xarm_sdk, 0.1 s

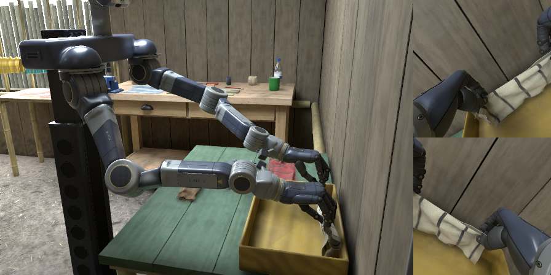R 760 -261 107, 53 11 -84, 84 5 54, 0, tips 14 37 124, 19 53 126, 3 52 124, -13 48 122, -27 49 109. L 757 -69 112, 52 -11 -85, -85 6 -53, 0, tips 15 -40 124, 20 -53 126, 4 -51 123, -12 -47 122, -27 -50 110. Base. Camera 681 -1103 580, -25 92 -30, 97 25 -2
right.set_servo_cartesian([760.5, -261.5, 107.0, 147.5, -4.0, 95.6])
right.set_gripper_position(0)
right.move_thumb(13.6, 37.4, 124.5)
right.move_index(18.6, 52.9, 125.8)
right.move_middle(3.4, 51.9, 124.0)
right.move_ring(-13.3, 48.4, 122.4)
right.move_little(-27.1, 49.3, 109.3)
left.set_servo_cartesian([756.9, -68.5, 112.0, -148.1, -3.7, -96.1])
left.set_gripper_position(0)
left.move_thumb(14.6, -39.9, 123.9)
left.move_index(19.6, -53.0, 126.3)
left.move_middle(3.8, -51.5, 122.9)
left.move_ring(-12.5, -46.8, 122.0)
left.move_little(-27.3, -49.5, 109.7)
base.move(0.0, 0.0, 0.0)

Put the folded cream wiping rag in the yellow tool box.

right.set_servo_cartesian([750.4, -261.9, 97.6, 149.5, -4.1, 95.7])
right.move_thumb(18.1, 61.8, 114.3)
right.move_index(19.3, 38.5, 120.0)
right.move_middle(3.9, 47.4, 121.8)
right.move_ring(-13.0, 47.2, 121.9)
right.move_little(-27.0, 49.3, 109.3)
left.set_servo_cartesian([747.4, -69.1, 102.8, -150.4, -4.0, -96.5])
left.move_thumb(17.4, -61.3, 114.8)
left.move_index(19.4, -36.5, 119.9)
left.move_middle(4.0, -49.7, 122.1)
left.move_ring(-12.5, -46.6, 122.0)
left.move_little(-27.2, -49.5, 109.7)
